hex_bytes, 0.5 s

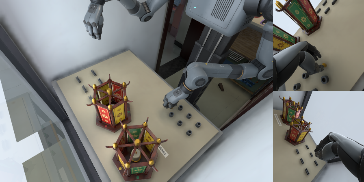R -172 412 649, 1 100 0, -40 0 -92, 0, tips 17 41 123, 24 53 125, 6 50 124, -13 41 61. L 222 683 443, 17 98 7, 93 -18 31, 28, tips 17 -25 123, 26 -69 125, 6 -69 124, -13 -41 67. Base. Camera 748, 3 79 61, 100 -4 0

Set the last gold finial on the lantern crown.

800800800800800800FFF8008008008008008008008008008008008007FA84E83A7F97FB80EB62800800800800800800800800800800800800800800800
